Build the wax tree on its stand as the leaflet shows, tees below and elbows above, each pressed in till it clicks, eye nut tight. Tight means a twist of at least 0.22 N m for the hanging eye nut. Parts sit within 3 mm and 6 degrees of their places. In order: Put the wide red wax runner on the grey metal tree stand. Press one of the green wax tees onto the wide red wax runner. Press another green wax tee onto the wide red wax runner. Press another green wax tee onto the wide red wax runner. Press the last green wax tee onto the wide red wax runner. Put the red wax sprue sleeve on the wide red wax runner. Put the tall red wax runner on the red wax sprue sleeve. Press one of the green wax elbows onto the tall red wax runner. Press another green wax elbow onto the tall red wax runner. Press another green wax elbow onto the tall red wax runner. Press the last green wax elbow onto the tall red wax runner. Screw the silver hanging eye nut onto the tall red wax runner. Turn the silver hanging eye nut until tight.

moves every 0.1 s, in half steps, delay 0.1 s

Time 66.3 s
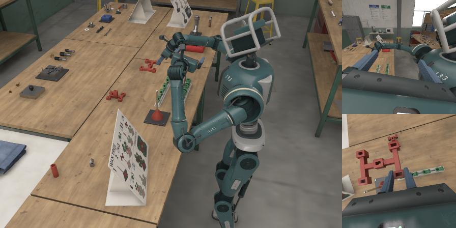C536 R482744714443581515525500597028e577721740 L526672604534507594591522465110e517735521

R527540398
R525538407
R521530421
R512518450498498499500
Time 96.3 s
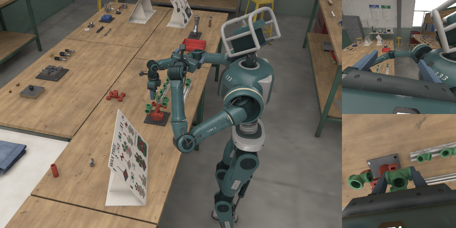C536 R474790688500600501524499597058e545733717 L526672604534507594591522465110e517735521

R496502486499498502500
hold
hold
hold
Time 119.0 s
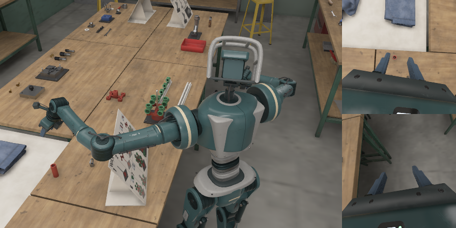C536 R619789720507577564599500490070e657730624 L358746546452585522541500591047e438708481

L496622499
L496622499
L496622499500502500500
L497616500
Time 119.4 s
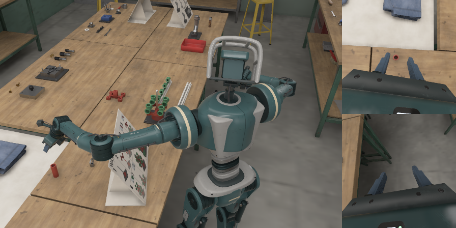C536 R619789720507577564599500490070e657730624 L357772546452585522541500591047e437710483

L497592500
L498562499
L498530499
L500510500
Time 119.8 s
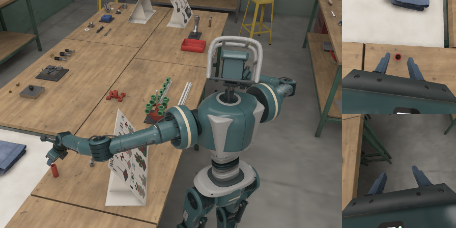C536 R619789720507577564599500490070e657730624 L356792546452585522541500591047e435716488

hold
hold
hold
L496512502
L495526503499500502500
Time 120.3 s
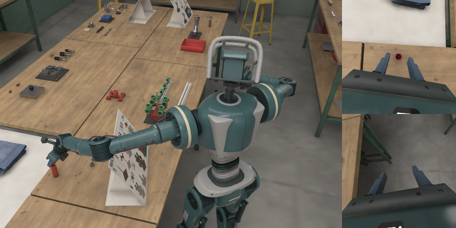C536 R619789720507577564599500490070e657730624 L357793546452585522541500591047e435717488

L493538505
L492540504
L492538504
L493530502
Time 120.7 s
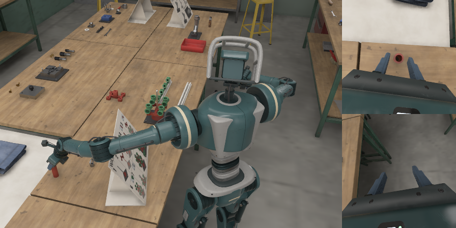C536 R619789720507577564599500490070e657730624 L355801546452585522541500591047e434721492

L497516500
hold
hold
hold
hold
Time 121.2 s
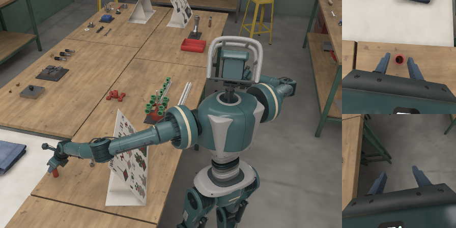C536 R619789720507577564599500490070e657730624 L354805547452585522541501591047e434724494

L500500500500500500460
L500500500500500500460
L500500500500500500460
L500500500500500500463
hold
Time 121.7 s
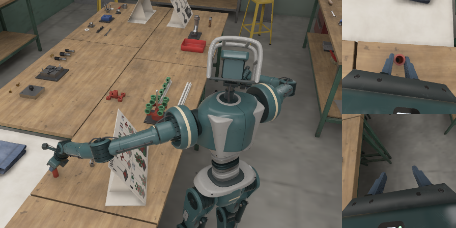C536 R619789720507577564599500490070e657730624 L354805547452585522541501591028e434724494

hold
L500486500
L500460503
L510434516500504500500
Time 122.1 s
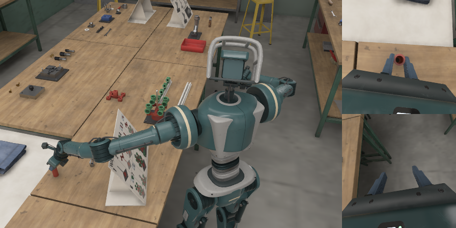C536 R619789720507577564599500490070e657730624 L354802547451585521541501591026e434723493

L531416541500510500500
L546410564500514500500
L557418578500514500500
L565428584498514499500
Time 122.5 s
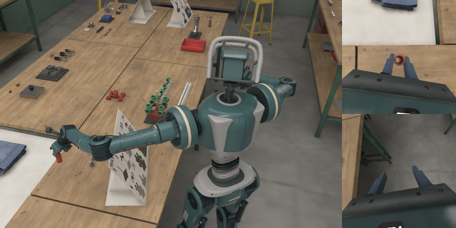C536 R619789720507577564599500490070e657730624 L362784557453585525548501588026e435717489

L570434588500514500500
L573440588501514498500
L574444589501514498500
L576448591500516500500
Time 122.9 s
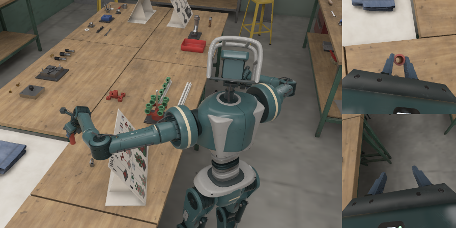C536 R619789720507577564599500489070e657730624 L377770576456585530557501582026e434717491

L580452592500516500500e488512550
L581454590501514498500e488508555
L584454590501514498500
L585460588500514500500
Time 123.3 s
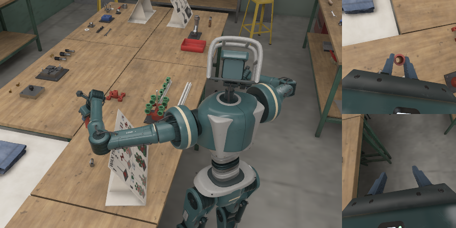C536 R619789720507577564599500489070e657730624 L393760593459585534565501576026e432719501

L585462588500514500500
L588464588500514500500
L591466588500514500500
L592470586500514500500
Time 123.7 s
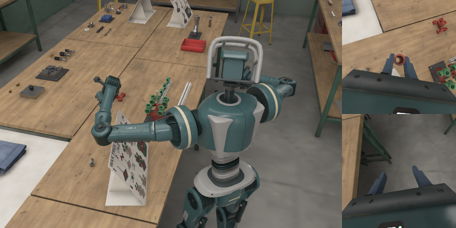C536 R619789720507577564599500489070e657730624 L415751615464585539574501567026e431722518

L594472585500514500500
L596476584501514498500
L598480583501514498500
L600484580500514500500
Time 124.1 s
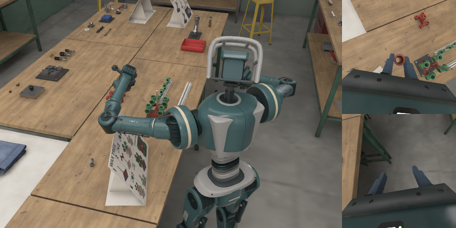C536 R619789720507577564599500489070e657730624 L436745633468585543581500559026e435723539

L603488579500516500500
L604492575500516500500
L608498573502514501500
L603506567502512501500
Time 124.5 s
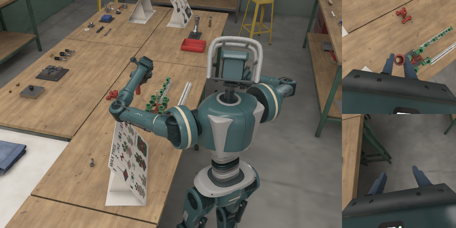C536 R619789720507577564599500489070e657730624 L458743650473585545587501550026e444722558

L597514559501512498500
L575514541501510498500
L542508521500506500500
L516502508
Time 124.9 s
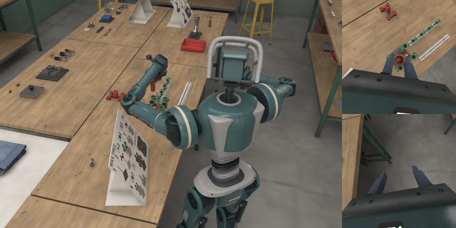C536 R619789720507577564599500489070e657730624 L477745661477585548590501543026e455722571

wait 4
L500500500
hold
hold
L505500512
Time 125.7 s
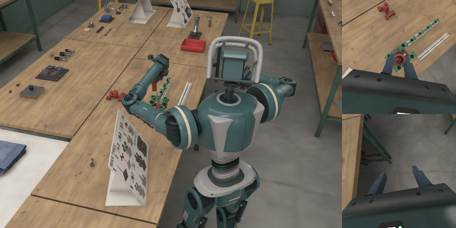C536 R619789720507577564599500490070e657730624 L478745662477585548591501543026e457721573

L510500526
L513502531
L513504531
L511512527502502501500
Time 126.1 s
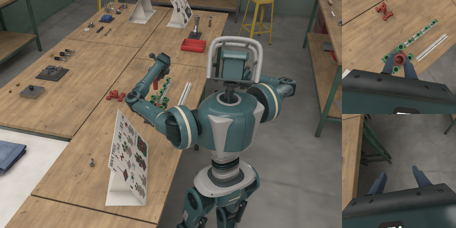C536 R619789720507577564599500489070e657730624 L480746667477585547590501543026e460721576

L508520522
L505528512
L502530504
L500530500
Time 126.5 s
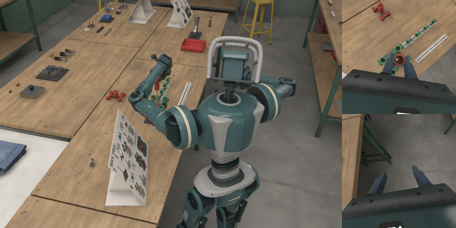C536 R619789720507577564599500490070e657730624 L482750671477585548591501542026e464721578

L498532499
L500546500
L500564500
L500578500
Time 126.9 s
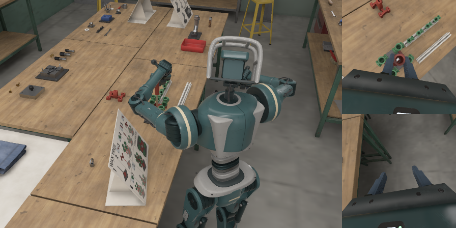C536 R619789720507577564599500490070e657730624 L482760671477585548591501542026e464726577

L498584499
L498584499
L500578500
L502560501
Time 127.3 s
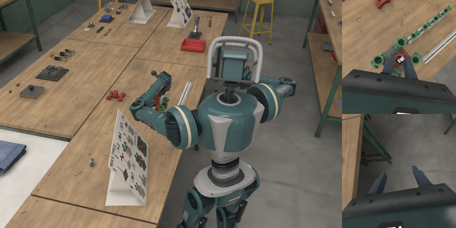C536 R619789720507577564599500490070e657730624 L482778671477585548591501542026e465734575

L500536500
L501516498
hold
hold
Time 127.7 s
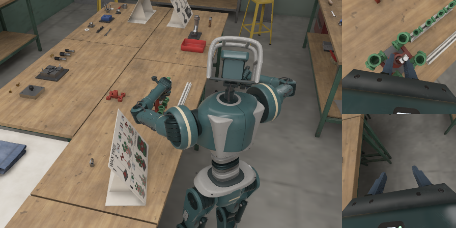C536 R619789720507577564599500490070e657730624 L482784671477584548591501542026e466738575

hold
hold
L500504500498500499528
hold
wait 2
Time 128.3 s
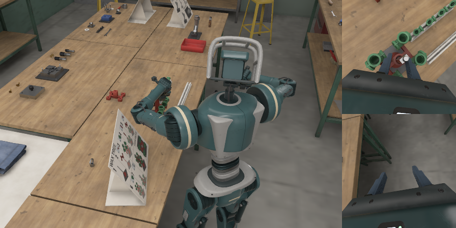C536 R619789720507577564599500490070e657730624 L482785671477585548591501542041e466738575

hold
hold
L501488496
L506466487
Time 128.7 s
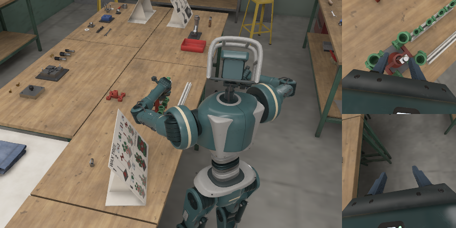C536 R619789720507577564599500490070e657730624 L482785671477585548591501542054e466738575

L507440472499500504500
L504418454500500510500
L490408440500500513500
L468408432500500516500
